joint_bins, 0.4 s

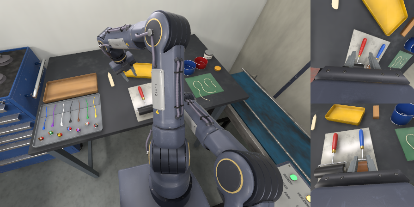R joints -70 85 19 52 -24 21 -3, 159 533 71, -3 71 -70, 100 4 0, 26. L joints 73 18 -49 84 39 74 -19, -15 654 145, 26 4 -97, 91 34 25, 40. Torso joints 526. Camera -13 76 671, 13 58 -81, 98 -22 0

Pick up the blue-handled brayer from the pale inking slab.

137 138 155 121 78 136 154 59 128 128 128 128 128 128 128 92 128
